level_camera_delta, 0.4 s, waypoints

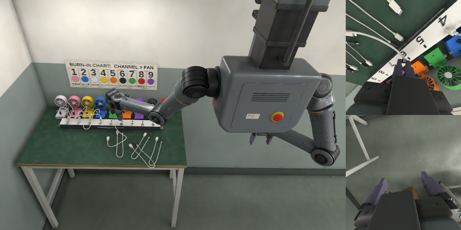R 588 1007 1022, 0 100 0, 100 0 7, 94. L -275 1028 1206, 10 97 20, -60 -10 79, 11. Base. Camera 1133, 4 63 77, 100 -7 0

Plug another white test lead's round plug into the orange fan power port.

R500500500 L510497516492524518489
